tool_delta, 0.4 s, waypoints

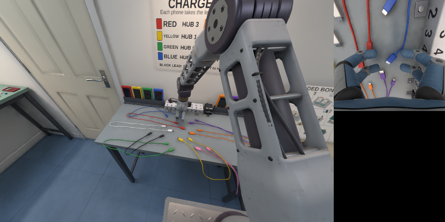R 96 543 535, 0 100 0, 24 0 97, 46, tips 19 -31 131, 18 31 131, -18 31 131, -18 -31 131. Base. Head 9 42. Camera 1415, 0 67 74, 100 0 0

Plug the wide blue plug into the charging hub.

R500500486500500500499t500499500i500500500m500500500r500501500 B500500500 E500500
